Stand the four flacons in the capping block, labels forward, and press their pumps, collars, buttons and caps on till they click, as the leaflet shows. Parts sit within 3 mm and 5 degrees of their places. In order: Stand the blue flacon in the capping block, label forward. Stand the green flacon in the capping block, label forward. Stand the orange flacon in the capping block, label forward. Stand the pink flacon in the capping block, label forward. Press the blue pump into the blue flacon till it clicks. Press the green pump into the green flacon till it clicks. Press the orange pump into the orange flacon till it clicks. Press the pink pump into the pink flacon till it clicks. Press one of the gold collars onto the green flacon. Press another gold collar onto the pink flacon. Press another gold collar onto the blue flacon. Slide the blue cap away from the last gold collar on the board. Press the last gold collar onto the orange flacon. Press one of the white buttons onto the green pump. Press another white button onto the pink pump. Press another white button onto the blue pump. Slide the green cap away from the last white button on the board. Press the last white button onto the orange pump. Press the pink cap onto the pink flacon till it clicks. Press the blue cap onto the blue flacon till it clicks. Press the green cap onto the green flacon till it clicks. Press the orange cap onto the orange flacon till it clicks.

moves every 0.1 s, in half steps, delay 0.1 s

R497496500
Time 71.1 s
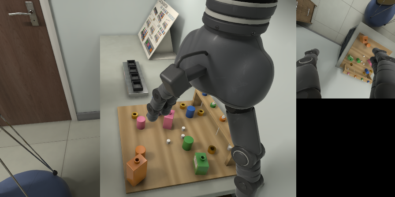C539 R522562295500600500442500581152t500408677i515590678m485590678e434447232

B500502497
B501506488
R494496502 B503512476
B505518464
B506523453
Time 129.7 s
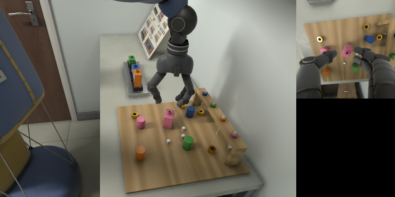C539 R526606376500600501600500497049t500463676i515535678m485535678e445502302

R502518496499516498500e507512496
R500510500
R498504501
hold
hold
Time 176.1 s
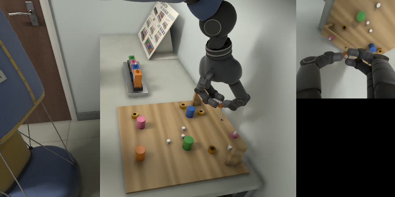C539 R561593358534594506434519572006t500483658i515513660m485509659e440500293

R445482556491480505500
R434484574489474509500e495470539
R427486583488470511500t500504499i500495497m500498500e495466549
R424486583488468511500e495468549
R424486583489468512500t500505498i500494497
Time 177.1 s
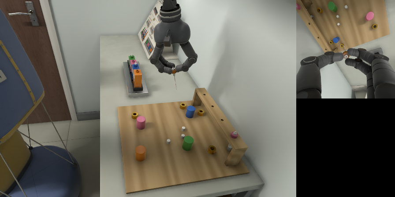C539 R524586397517598503405516525005t500483658i515513661m485509660e433482317

R424486583493468514500
R427486583495468512500t500505498
R428488582496468514500
R431494573496470514500
R440500566496474511500
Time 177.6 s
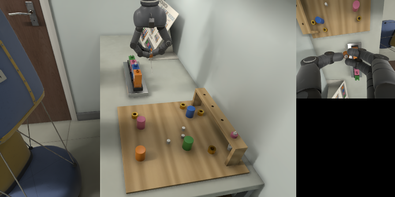C539 R506583417507600501400507498005t500483659i515513661m485509660e432478329

R457508548499482508500e504498531
R471514531500488506500t500504498m500498499e507502517
R485512516m500497499
R494508508t500503499i500494497m500498500
R498502504501500502500
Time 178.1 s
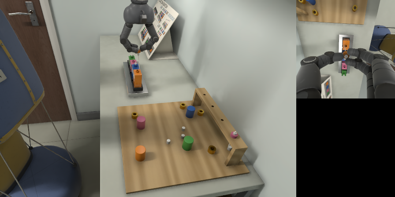C539 R496586428501600499402500482005t500483659i515513661m485509660e432477337

R497500503
Ri500494496
hold
hold
hold
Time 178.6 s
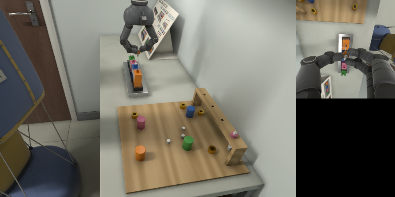C539 R496587429500600500402500482005t500483659i515513661m485509661e433477337

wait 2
R500498500504500502500
R500500500508500503500
R500500497511500504500
R499500498511500504500
R499500498510500505500
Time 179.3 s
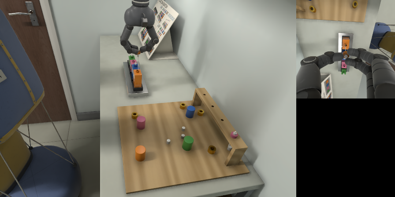C539 R496587428498600505402499482005t500483659i515513661m485509661e435480331

R497502500510500505500
R498512501508500503500
R498522501
R497534503501500502500
R497542503
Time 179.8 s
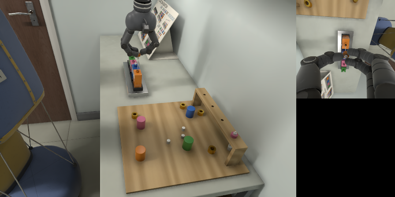C539 R496590428495599513402497482005t500483659i515513661m485509661e438485324

R498546501e520522498
R498544501
R497546503
R497544503
R500534503
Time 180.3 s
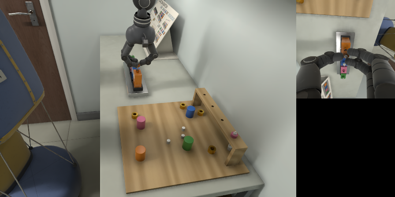C539 R496602428494599513402497482005t500483659i515513661m485509661e444491323

R498522501
R498510501
hold
Rm500499499
Rt500504498i500493496m500498498
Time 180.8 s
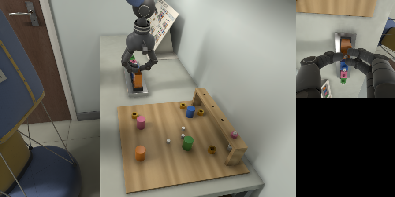C539 R496608428494599513402497482005t500483659i515513660m485509660e446493322

Rt500506497i500491495m500496497
Rt500512494i500487493m500492495
Rt500517490i500483490m500487492
R497504503
Rt500517490
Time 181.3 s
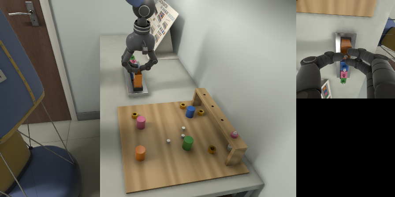C539 R496608428494599513402497482005t500483659i515513660m485509660e446494322

R497510503
R497514503
R497518503
R497520503t500518489i500484492
R498522501
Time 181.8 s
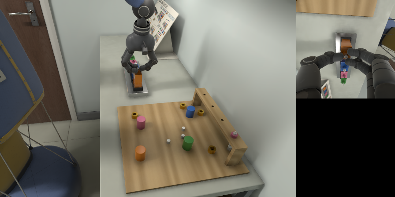C539 R496608428495599513402497482005t500483658i515513660m485509660e447494322

hold
hold
R496514501t500509495i500491496m500493496
R496506501t500500501i500499500m500499500
R496502501t500498500i500501500m500501500
R497498503t500497500i500503500m500503500
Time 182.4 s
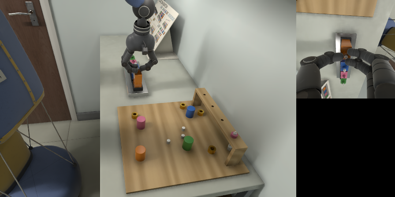C539 R496608428494599513402497482006t500483658i515514659m485509660e447494322

R497496503t500496500i500504500m500505500
Rt500493500i500508500m500512500
Rt500496500
Ri500504501m500508501
R499496498t500499501i500503501m500505501
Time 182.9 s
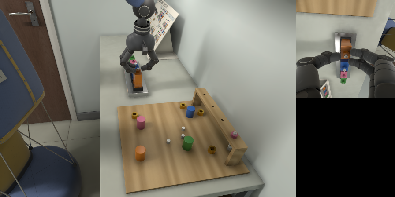C539 R496608428494599513402497482021t500476658i515521659m485520659e447494322

R505484485499504498500t500495501i500506501m500507501
R513472467499510498500i500506500m500506500e483484483
R526470442497518500500t500496500
R536478420496524498500
R540488412496528498500
